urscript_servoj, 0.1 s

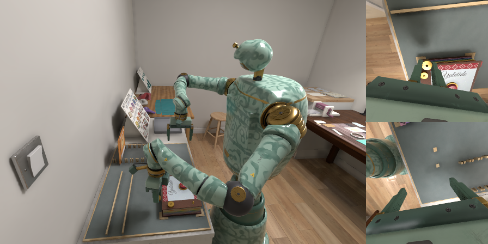R joints 99 35 -101 121 115 -96 26, 387 -113 953, 1 0 -100, 100 -1 1, 110. L joints 60 36 -54 93 106 -127 71, 509 229 893, -1 0 -100, -30 -95 0, 23. Torso joints 327. Base. Camera 504 763 1462, -13 -90 -42, -99 13 5
servoj([1.7325, 0.6039, -1.7636, 2.1132, 2.0070, -1.6833, 0.4589]) # right
rq_move(0) # right
servoj([1.0434, 0.6341, -0.9408, 1.6148, 1.8543, -2.2208, 1.2454]) # left
rq_move(202) # left
set_torso([0.327])
set_base([0.000, 0.000, 0.0000])

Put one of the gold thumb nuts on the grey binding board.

servoj([1.7313, 0.6044, -1.7636, 2.1127, 2.0067, -1.6825, 0.4577]) # right
servoj([1.0810, 0.5076, -0.8804, 1.3863, 1.7662, -2.2270, 0.6891]) # left
rq_move(255) # left
